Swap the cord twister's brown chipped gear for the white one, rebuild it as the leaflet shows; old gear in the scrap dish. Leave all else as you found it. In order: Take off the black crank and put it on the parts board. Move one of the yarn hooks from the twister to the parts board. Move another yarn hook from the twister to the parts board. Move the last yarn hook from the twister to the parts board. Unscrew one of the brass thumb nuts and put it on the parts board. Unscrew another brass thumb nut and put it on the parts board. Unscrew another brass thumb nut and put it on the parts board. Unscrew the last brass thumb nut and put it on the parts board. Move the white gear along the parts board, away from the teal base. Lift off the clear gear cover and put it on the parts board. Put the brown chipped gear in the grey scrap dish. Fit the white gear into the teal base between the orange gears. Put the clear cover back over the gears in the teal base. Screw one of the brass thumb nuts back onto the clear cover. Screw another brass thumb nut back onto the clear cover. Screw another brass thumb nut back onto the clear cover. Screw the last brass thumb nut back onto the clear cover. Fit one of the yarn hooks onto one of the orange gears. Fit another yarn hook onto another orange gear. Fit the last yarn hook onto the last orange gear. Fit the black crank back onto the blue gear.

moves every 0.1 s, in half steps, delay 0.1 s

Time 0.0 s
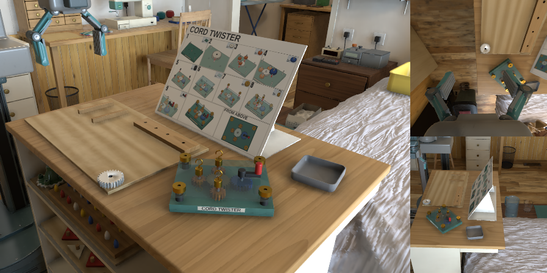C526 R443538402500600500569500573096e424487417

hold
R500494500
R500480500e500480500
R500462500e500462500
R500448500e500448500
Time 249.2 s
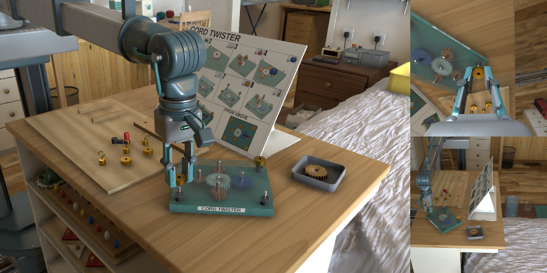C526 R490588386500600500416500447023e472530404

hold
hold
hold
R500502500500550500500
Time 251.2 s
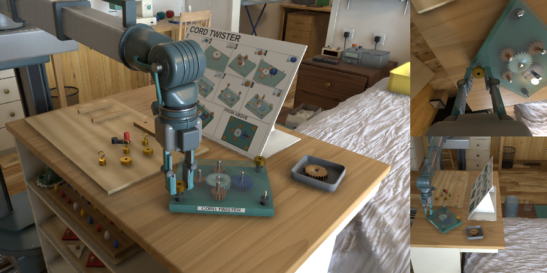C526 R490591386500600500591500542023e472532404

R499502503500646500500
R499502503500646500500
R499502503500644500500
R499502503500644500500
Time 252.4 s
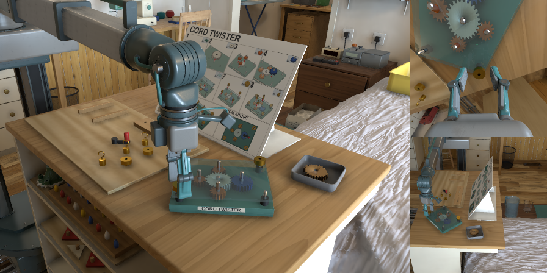C526 R490592386500600500546500411056e473533404

R500500500500354500500
R500500500502354499500
R500500500502354499500
R500500500500354500500
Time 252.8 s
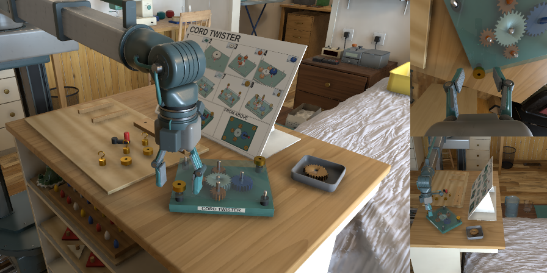C526 R490592386500600500598500481060e472532404

R500500500500354500500
R502500499500354500500
R502500499500354500500
R500500500500354500500
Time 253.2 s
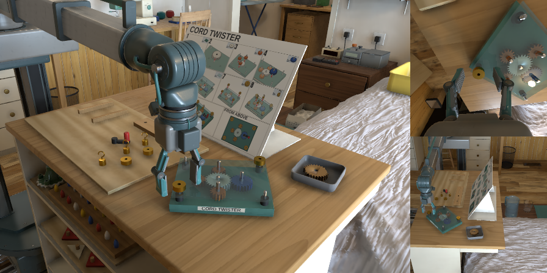C526 R490592386500600500576500565060e472532404

R500500500500354500500
R500500500500356500500
R500500500500356500500
R500500500500354500500
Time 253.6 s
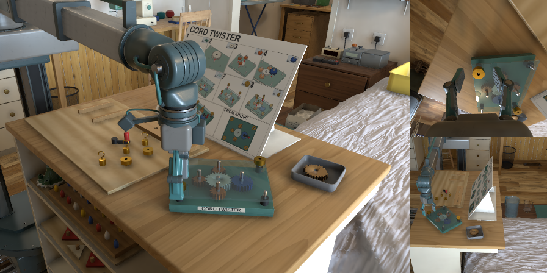C526 R490592386500600500497500600060e472532404

R500500500500354500500
R500500500500354500500
R500500500500354500500
R500500500500354500500
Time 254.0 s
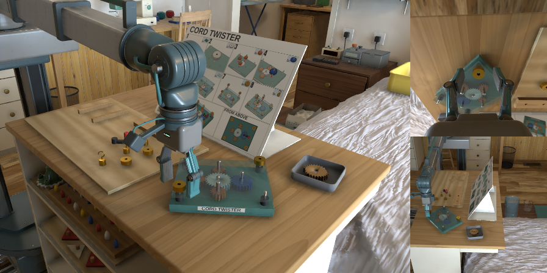C526 R490592386500600500427500569060e472532404

R500500500500354500460
R500500500500356500460
R500500500500364500460
R500500500500404500460
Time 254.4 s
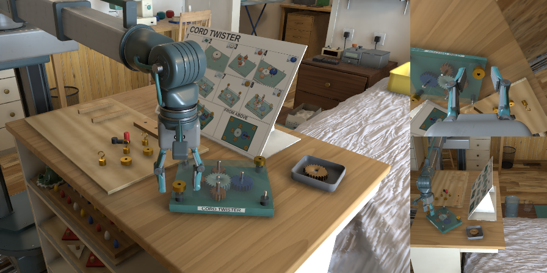C526 R490592386500600500403500475046e473532404

R500500500500450500460
hold
hold
hold
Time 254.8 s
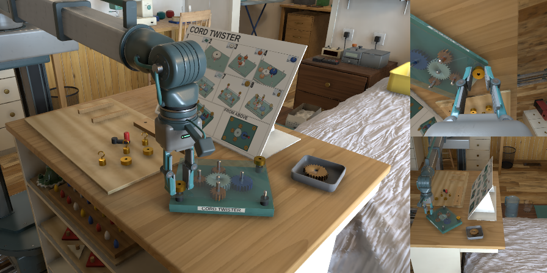C526 R490592386500600500416500446025e473532404

hold
hold
R500500500500550500500
R500500500500600500500
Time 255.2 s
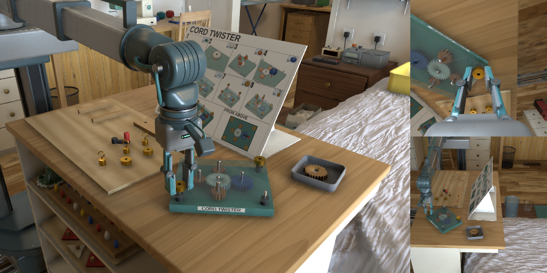C526 R490592386500600500415500447025e473532404

R500500500500636500500
R500500500500644500500
R500500500500646500500
R500500500500646500504
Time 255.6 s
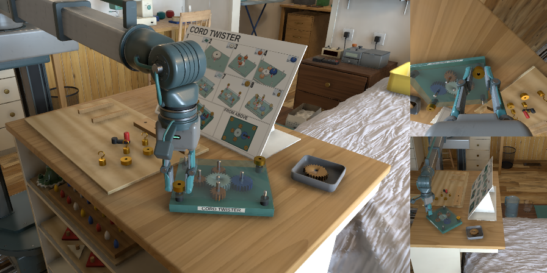C526 R490592386500600500403500524025e473532404

R500500500500646500500
R500500500500646500500
R500500500500646500500
R500500500500646500500
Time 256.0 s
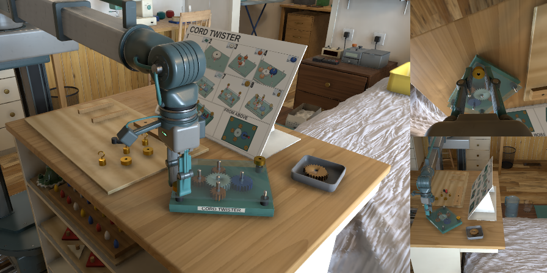C526 R490592386500600500458500591025e472533404

R500500500498644501500
R500500500500644500500
R500500500500646500500
R500500500500646500500
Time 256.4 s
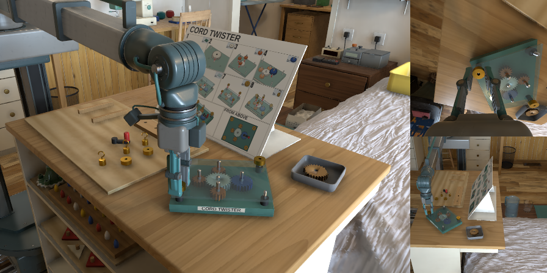C526 R490592386500600500544500590025e472533404

R500500500500646500500
R500500500500646500500
R500500500500646500500
R500500500500646500500
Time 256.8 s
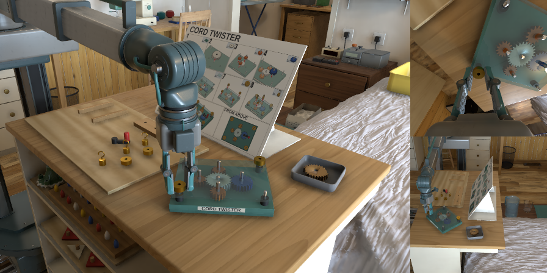C526 R490592386500600500598500521025e472533404

R500500500500646500500
R500500500500646500500
R500500500500646500500
R500500500500646500500
